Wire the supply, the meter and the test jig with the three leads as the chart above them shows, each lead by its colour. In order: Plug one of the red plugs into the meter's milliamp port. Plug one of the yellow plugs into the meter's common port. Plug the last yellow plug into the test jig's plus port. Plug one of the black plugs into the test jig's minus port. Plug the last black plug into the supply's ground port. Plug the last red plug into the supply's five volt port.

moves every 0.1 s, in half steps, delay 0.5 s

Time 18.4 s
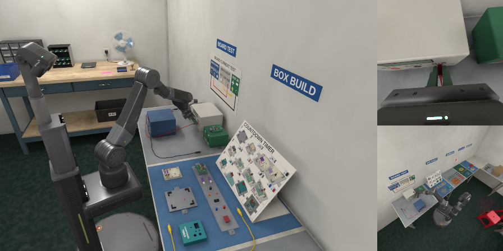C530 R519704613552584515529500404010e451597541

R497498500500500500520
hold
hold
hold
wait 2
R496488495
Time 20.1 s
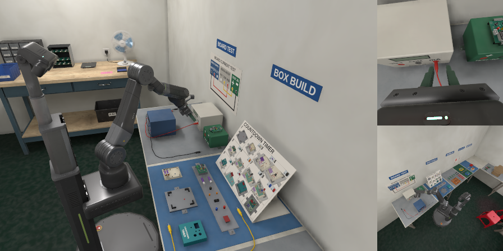C530 R514693603555582516528499404030e442587531

R489500388492498491500
R489500388492496491500
R490500390492496491500
R492500389494496490500
R492498389492494488500
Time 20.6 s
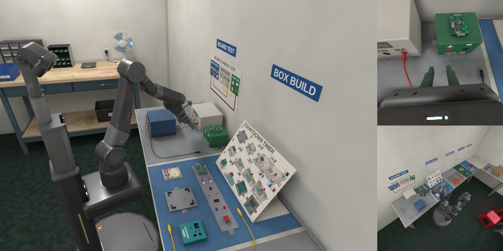C530 R512694574559580510528491404030e435580516

R490498387491494489500
R490500390492496491500
R490500390494496492500
R490500390494496492500
R490500390494498492500
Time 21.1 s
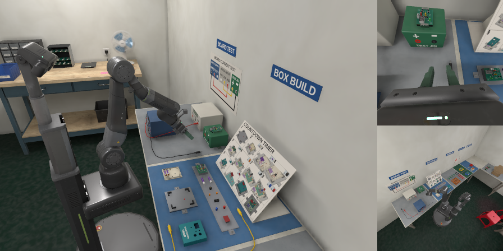C530 R509694544566574509532483407030e426575502

R490500390492500494500
R493500393491500492500
R494498397491500492500
R492498399492500491500
R493498396491498489500
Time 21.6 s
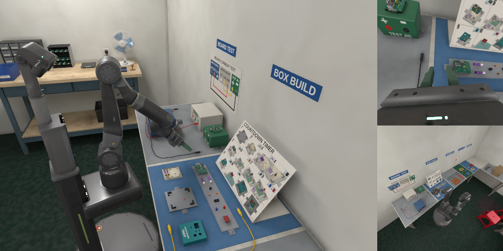C530 R506694511572569507534474410030e417573493

R493498393491494489500
R491498392491488492500
R491500392492484494500
R491502394495480497500
R491502394493474498500
